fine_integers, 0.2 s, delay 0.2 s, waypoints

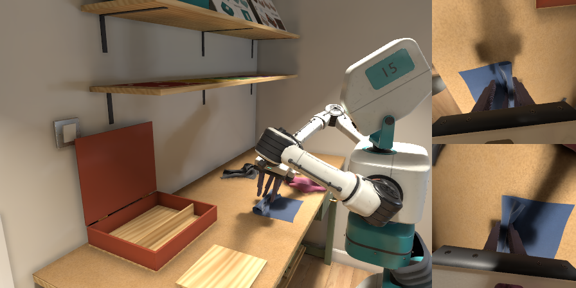R 486 -113 27, 34 6 -94, -94 -1 -34, 22. L 459 -15 74, 20 -20 -96, 98 1 21, 49. Base. Camera 30 1109 596, 49 -83 -25, -86 -51 -1
48645,-11267,2671,-20333,19907,-2957,2227,45890,-1544,7443,20275,20072,68,4869,0,0,0

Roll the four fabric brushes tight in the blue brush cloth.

48293,-11301,2831,-19236,18755,-4595,1513,47351,-2070,7588,21149,21433,-2584,5370,-2,2,2
